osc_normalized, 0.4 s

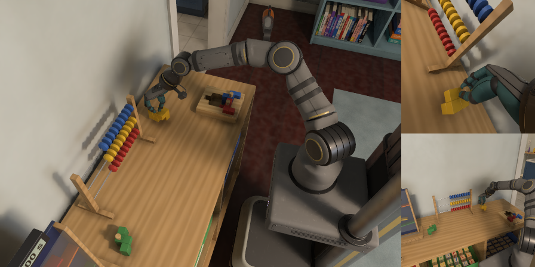R 618 -116 76, 0 0 -100, 94 35 0, 5, tips 13 29 104, 20 47 105, 6 48 106. Base. Camera 280 563 897, 15 -59 -79, -97 -25 0

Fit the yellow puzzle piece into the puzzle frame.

[-0.304, -0.184, 0.315, 0.010, 0.001, 0.121, 1.00, 0.000, -0.006, 0.000, 0.000, 0.000, 0.000, 0.000, 0.000, 0.000, 0.000, 0.000, 0.000]
